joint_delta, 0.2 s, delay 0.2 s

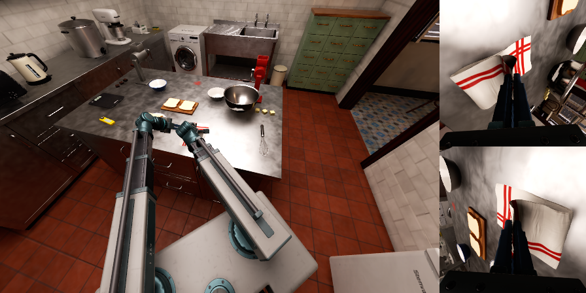R joints -5 23 24 -31 -56 -37, 639 -224 84, 60 -38 -71, -54 46 -70, 3. L joints -15 108 108 41 -67 -133, 698 -154 86, 22 -68 -70, 57 -49 66, 3. Torso joints 663. Camera 28 -38 708, 54 -31 -78, -49 -87 0

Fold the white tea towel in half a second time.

R619528528763489271498 L440529529344505650497
